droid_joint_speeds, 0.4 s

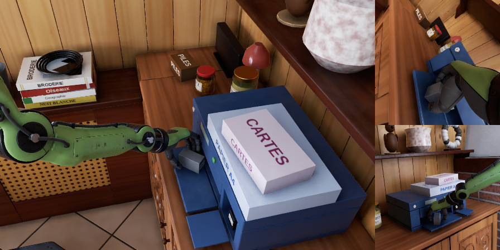R joints 5 21 54 -11 1, 492 -408 28, 18 -35 -92, 98 3 18, 53, tips 15 13 124, 21 81 125, 4 81 125, -12 82 122. Torso joints 944. Camera -90 -767 772, 63 38 -67, 52 -85 1

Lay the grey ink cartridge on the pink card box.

[0.00, 0.00, 0.00, 0.00, 0.00, 0.70, -0.001, 0.029, 0.000, 0.000, -0.030, 0.000, 0.000, -0.030, 0.000, 0.000, -0.029, 0.000, 0.000]
